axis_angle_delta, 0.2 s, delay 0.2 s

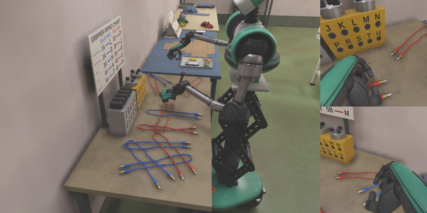R 433 -331 180, -1 50 -87, 100 3 0, 8, tips 18 29 105, 18 62 106, 6 43 74, -10 41 65, -22 39 59. L 426 1 47, -2 -49 -87, -100 6 -1, 12, tips 17 -27 106, 18 -64 107, 6 -43 73, -10 -41 66, -21 -39 60. Base. Camera 250 1328 818, 15 -84 -53, -99 -17 0

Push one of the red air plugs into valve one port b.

right position: 0.0 0.0 0.0; gripper: 1.3; thumb: 0.0 -0.2 0.1; index: -0.1 0.4 0.2; middle: 0.0 0.0 0.1; ring: 0.0 0.0 0.1; little: 0.0 0.0 0.1
left position: 0.0 0.1 -1.1; rotation: -0.15 -0.72 0.67 0.2; gripper: 1.2; thumb: 0.0 0.0 0.1; index: -0.1 -0.2 0.1; middle: 0.0 0.0 0.0; ring: 0.0 0.0 0.0; little: 0.0 0.1 0.0
base: 0.0 0.0 0.0
